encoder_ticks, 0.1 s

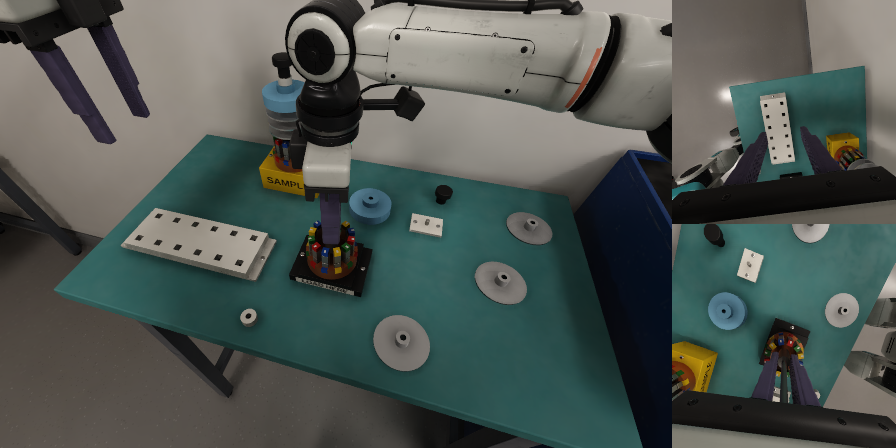R joints 99 5 -93 80 99 -89 164, 454 37 104, 0 0 -100, -100 -2 0, 21. L joints 114 47 -97 74 103 -104 -74, 524 340 228, 0 0 -100, 98 -19 0, 60. Torso joints 346. Base. Head 5 49. Camera 148 6 462, 66 5 -75, 8 -100 0
3169,2102,986,2960,3172,1036,3910,21,3343,2585,939,2889,3217,863,1206,60,346,0,0,2048,2101,2601

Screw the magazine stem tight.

3169,2103,986,2961,3171,1037,3911,35,3343,2585,939,2889,3217,863,1206,60,346,0,0,2048,2101,2601
